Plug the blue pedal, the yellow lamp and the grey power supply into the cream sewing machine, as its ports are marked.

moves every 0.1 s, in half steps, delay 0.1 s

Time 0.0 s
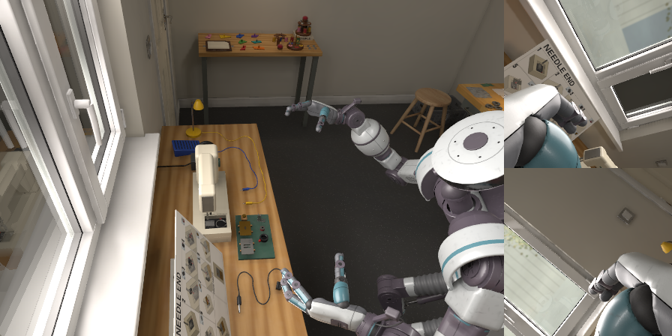C541 R560690551439500421422482560119t521486652i530630654m506630655e696778583 L550695383479494598594471519119t521513652i530370654m506370654e632798330

hold
R500496500 L500496500e506494492
R502488500e502488502 L500488500e515482477
R502476500e504476502 L502478500e523466465
R502466500e504466504 L502466500e527454463
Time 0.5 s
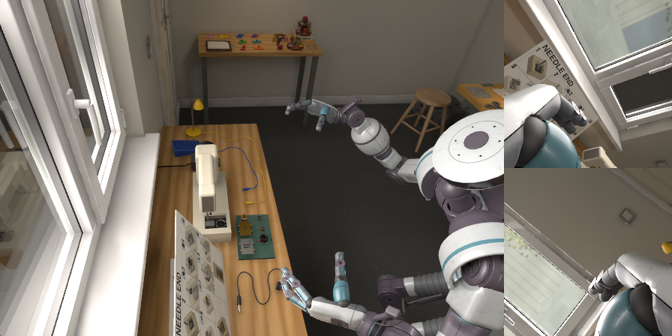C541 R561689551439500421422482560119t521486652i530630654m506630655e696777583 L550693383479494598594471519119t521513652i530370654m506370654e634796328

R502458500e502456504 L502456500e525444465
R500450500e500450506 L500450500500500502500e519438465
R500444500e496448508 L500446500e513436466
R500446500500500502500e496450506 L500446500e509440470
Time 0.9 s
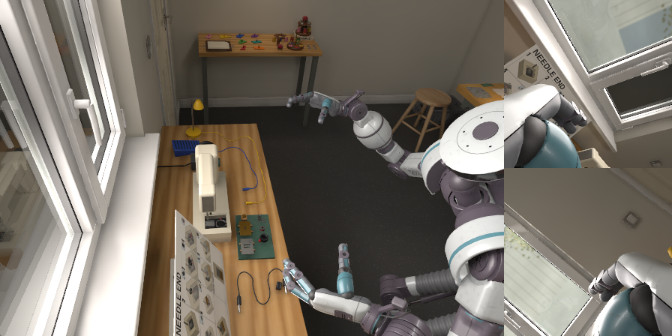C541 R561679551439500421422482560119t521486652i530630654m506630655e696769584 L550684383479494598594472519119t521513652i530370654m506370654e638785320

R500454500e498456502 L502452500e509444478
R498460500500500500500e500460500 L500460500e512452486
R500458500e498458500 L500460500e510452488
R500458500e500460500 L500458498e510452490
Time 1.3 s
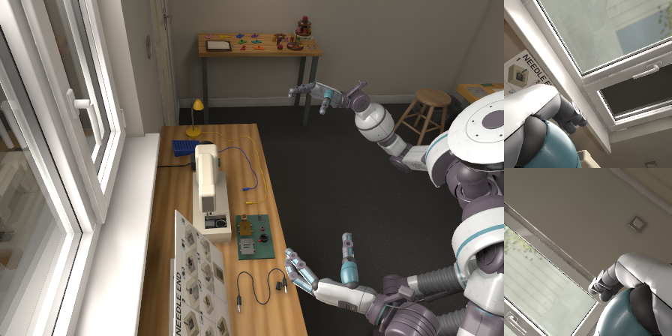C541 R561669551439500421422481560119t521486652i530630654m506630655e696759585 L550674383479494598594472519119t521513652i530370654m506370654e640773315

R500456500e500458500 L500456498e508450488
R500454498e498456500 L500454500e508448488
R500452498e498454500 L500452500e506446488
R500452500e498454500 L500452500e508446488
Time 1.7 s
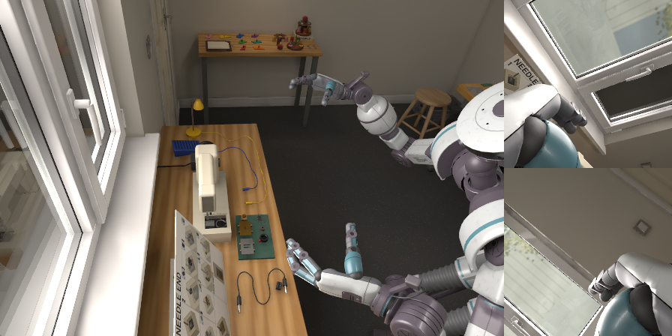C541 R561660551439500421422481560119t521486652i530630654m506630655e695750585 L550664383479493598594472519119t521513652i530370654m506370654e641762312

R500452500e500456500 L500454500e508446488
R500456500e500458498 L502456500e510450492
R500456500e500456498 L502454500e510450492
R500456500e502456496 L500454500e510448492
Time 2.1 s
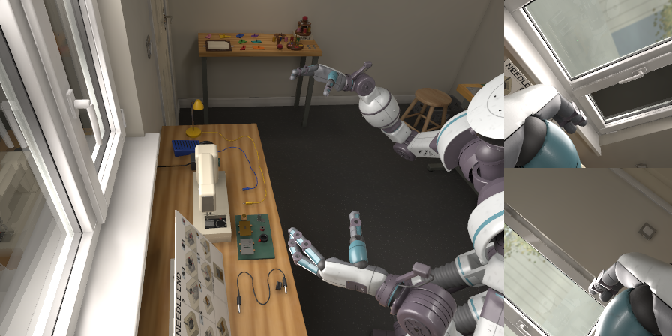C541 R561649551439500421422482560119t521486652i530630654m506630655e695739585 L550653383479493598594472519119t521513652i530370654m506370654e643749310

R502454500e502454496 L500454500e512446492
R500454500e502454496 L500454500e514446492
R500454500e502454496 L500454500e514444492
R500456500e502454494 L500456500e516444491
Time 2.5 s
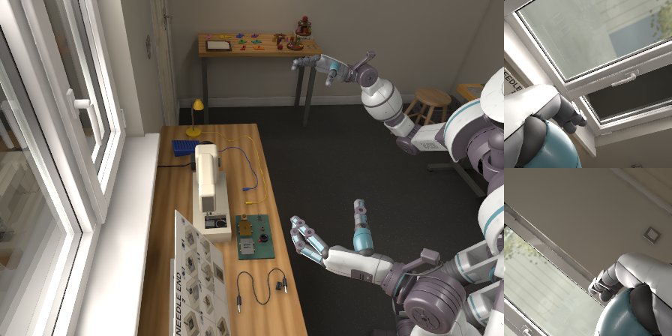C541 R561640551439500421422481560119t521486652i530630654m506630655e695732584 L550645383479493598594472519119t521513652i530370654m506370654e645740309

R498464500e506458492 L498464500e520450495
R498474500e510462488 L498474500e526456499
R498488500e510474490 L498488500e524466495
R498500500500500498500e506488496 L498500500500500498500e518480491
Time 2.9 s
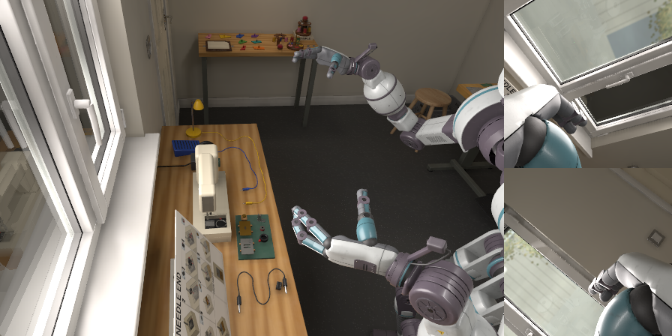C541 R561634551439500421422481560119t521486652i530630654m506630655e696723582 L550638383479493598594472519119t521513652i530370654m506370654e649730308

R496506500
hold
L500496500
hold
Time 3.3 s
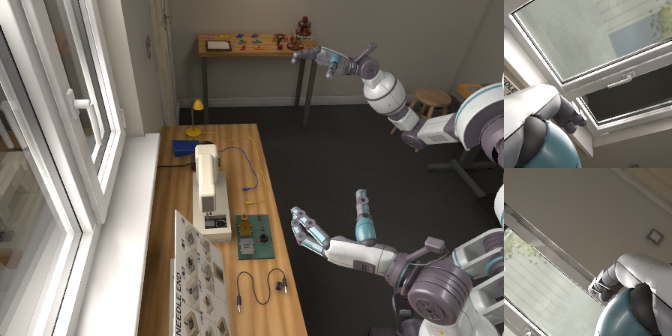C541 R560635551439500421422482560119t521486652i530630654m506630655e697721582 L550639383479494598594471519119t521514652i530370654m506370654e651727307

hold
B502498509
B507494525
B512490543
B516486557
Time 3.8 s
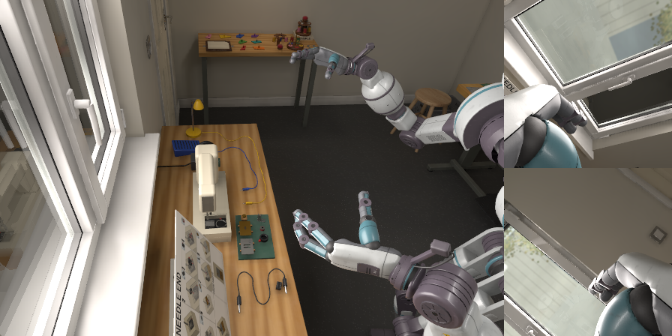C541 R557634548441500419421482558119t521486652i530630654m506630655e692721583 L551638379476493597593471521119t521514652i530370654m506370654e654727306

B518485564
B518485565
R502498498 B516487559
B512489546
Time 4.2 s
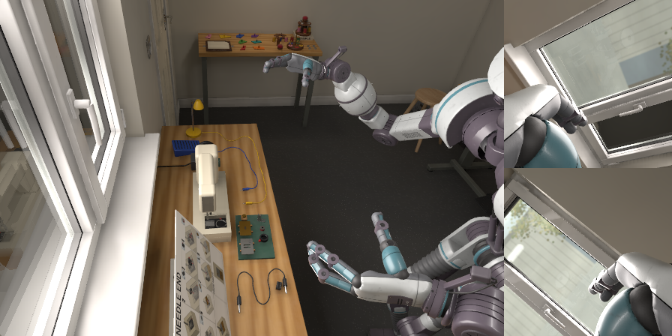C541 R533635528456500410412482543119t521486652i530630654m506630655e660721585 L556639361460494591588471537119t521514652i530370654m506370654e671727306

B507493528
hold
hold
hold
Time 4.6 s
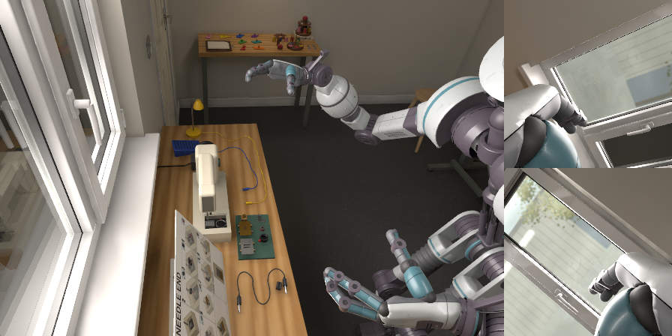C541 R522635515465500406408482535119t521486652i530630654m506630655e643721584 L561639351451494587584471545119t521514652i530370654m506370654e680727307

hold
hold
hold
hold
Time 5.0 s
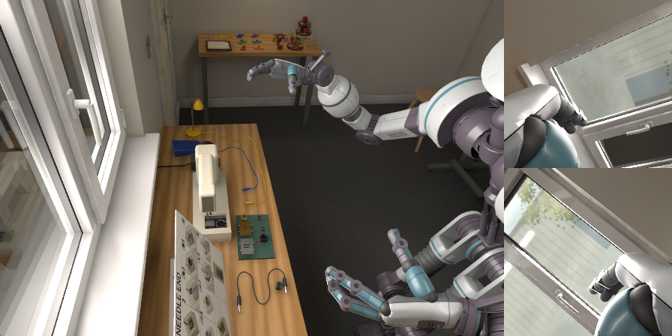C541 R523634515464500407408482535119t521486652i530630654m506630655e644721584 L561639351452493587585471545119t521514652i530370654m506370654e680727307

hold
hold
hold
hold
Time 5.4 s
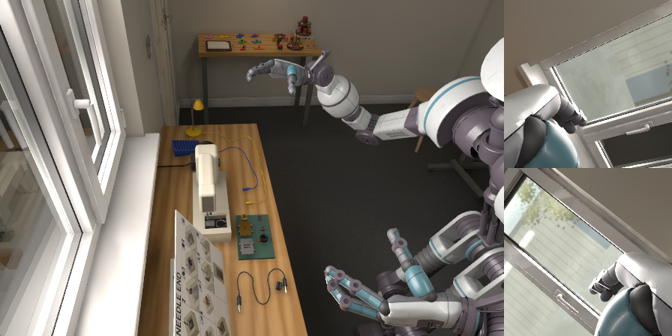C541 R523634515464500407408482535119t521486652i530630654m506630655e644721584 L561639351452494587585471545119t521514652i530370654m506370654e680727307

Ri499500500m500495500
R500500500i496500500m500471496
Ri494500499m501438475
Ri493500499m502438452
Rm502461449
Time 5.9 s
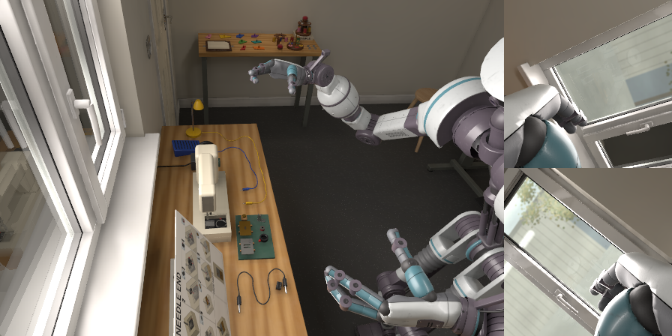C541 R523634515464500407408482535105t521486652i526629653m506595648e644721584 L561639351452494587585471545119t521514652i530370654m506370654e680727307

Rm502486470
hold
Rm500498493
Ri500497501
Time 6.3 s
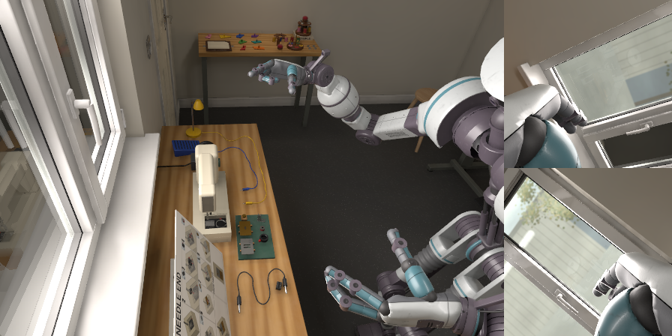C541 R523634515464500407408482535086t521486652i522629653m508555599e644721584 L561639351452494587585471545119t521514652i530370654m506370654e680727307

R499510502502502499500t500503501i500489502
R500526506505506495500t500507502i500486502m500500499
R501554511508512492500t500510501i500487501
R500580515514518487500t500511500i500489500
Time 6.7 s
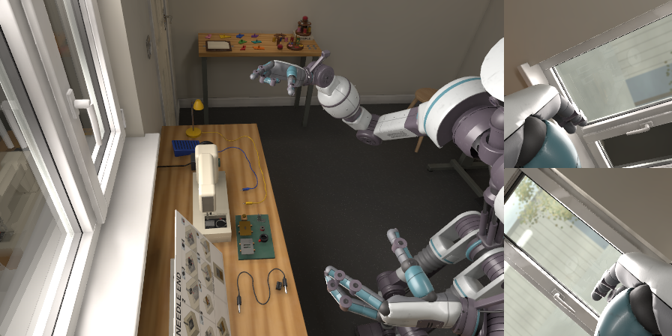C541 R522637516462502407409483537077t522489653i522619655m508554593e645722584 L561639351452494587585471545119t521514652i530370654m506370654e680727307

R500598516517522484500t500510500i500490500
R499602518519524484500t500510500i500490495
R497606518519524484500t500510500i501490489
R498606516519524484500t500510499i502490485
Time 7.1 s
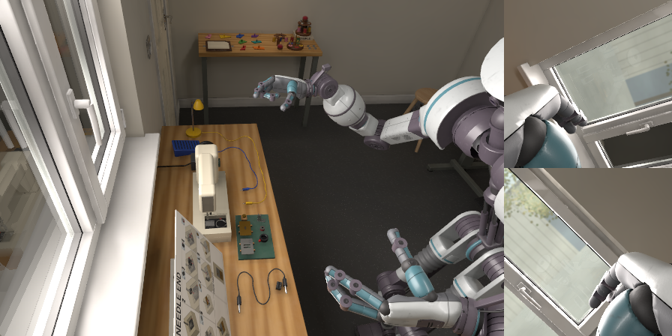C541 R522656520450516415413487548056t522503653i522604654m508554593e655727581 L561638351452494587585471545119t521514652i530370654m506370654e680727307

R498606516519524482500t500509494i502491486
R498606516519524482500t501510486i502491491
R496604515519524482500t502511482i502491497
R496606514519522482500t502509486i501494499
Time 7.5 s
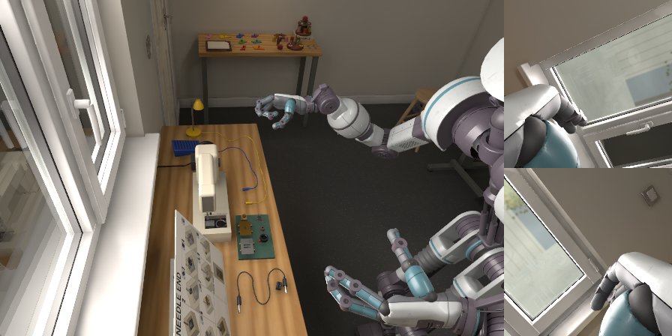C541 R521678524439533427421489561035t523517647i525591636m508554593e663735575 L561638351452494587585471545119t521514652i530370654m506370654e680727307

R496604514519522482500t501509493i501495500
R496606515519524482500t500509498i500495500
R496606515515524481500t500508499i500496500
R494606513512524478500t500504500e507530456
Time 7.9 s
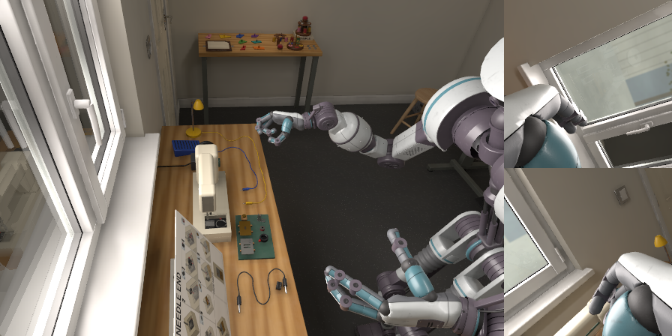C541 R520701528434549443431489572019t524529634i526583635m508554593e668742566 L561638351452494587585471545119t521514652i530370654m506370654e680727307

R494606513511524476500e501526459
R494606515511524476500t500501500e495524457
R492606514511524476500e493524455
R492608514511524476500t501503498i501495498m500500498e490524454
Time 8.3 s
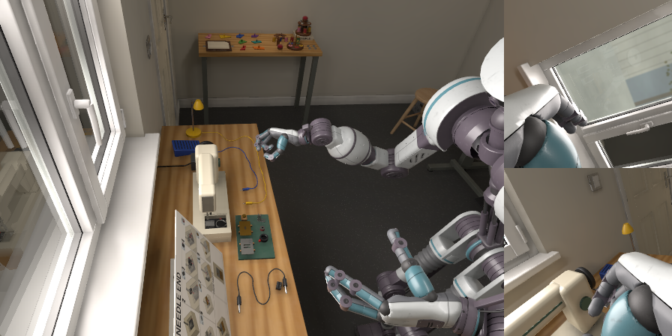C541 R519724532434563459443493582014t524533634i526581635m508554593e670748556 L561638351452494587585471545119t521514652i530370654m506370654e680727307

R492606514509524475500t500501500i500499500m501500500e485522455
R494606515509524475500t500502499i500498499e483520456
R492604514511524476500t500500501i500502501m500500501e479518455
R492608514511524476500e476518456
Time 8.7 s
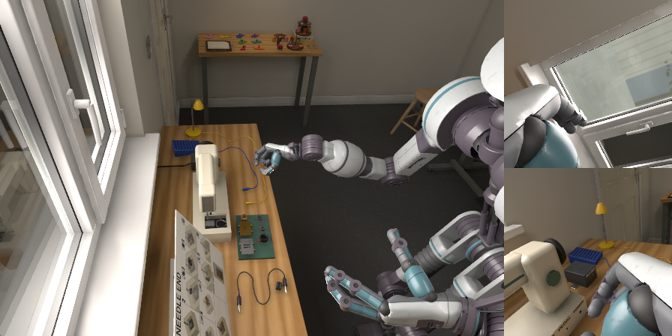C541 R518746537439575474457496590010t524536633i526579635m509554593e667752547 L561638351452494587585471545119t521514652i530370654m506370654e680727307

R493600513510522478500e473516460
R493586511507518481500e474512464
R494564507506514485500e479508472
R496542507505510491500e484504483
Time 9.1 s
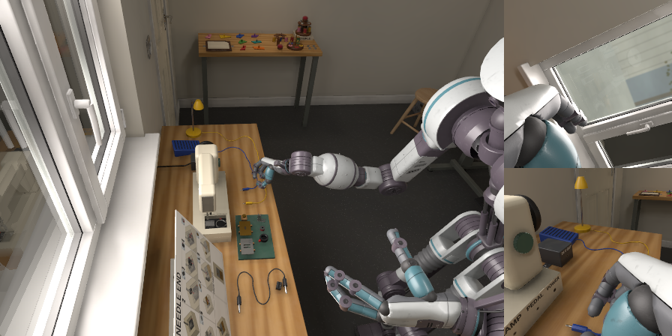C541 R517767540449585487470496595011t524536633i526580635m509554593e663756539 L561639351452494587585471545119t521514652i530370654m506370654e680727307

R499522504503506495500
hold
R500500500
hold
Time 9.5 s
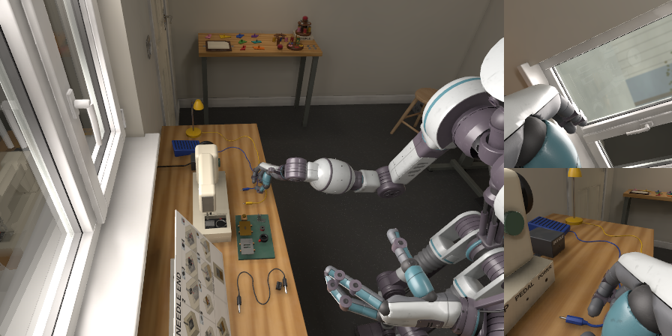C541 R516773542452587492475495597011t524536633i526580635m509554593e661756536 L561638351452494587585471545119t521514652i530370654m506370654e680727307

R500500500
R492504506501500498500
R479516515501500496500
R467528522502500492500
R460536527503498490500
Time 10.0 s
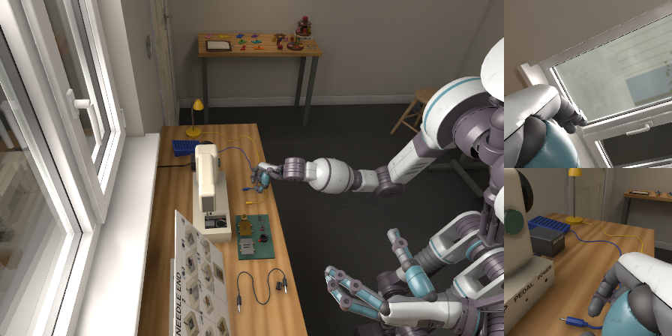C541 R515775543453588492475495597011t524536633i526580635m509554593e659756537 L561638351452493587585471545119t521514652i530370654m506370654e680727307

R467536524502498492500
R479534515501500496500
R492528506
R498524499e502500501
